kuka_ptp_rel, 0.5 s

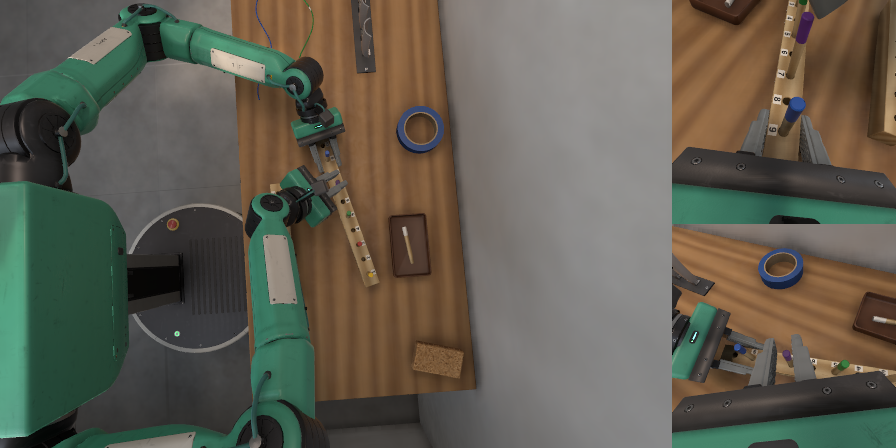R joints 108 -6 -122 103 -141 51 108, 552 198 128, 63 42 -65, 55 -84 0, 18. L joints 15 51 -21 106 -87 66 -55, 537 260 25, 20 -74 -65, -96 -26 0, 35. Torso joints 658. Camera 539 33 977, 0 8 -100, 100 -7 0

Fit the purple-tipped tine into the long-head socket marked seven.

R: PTP_REL {A1 0.05, A2 -0.04, A3 0.01, A4 -0.13, A5 0.24, A6 -0.08, A7 -0.18}
R: GRIP(0.2)
L: GRIP(24.7)
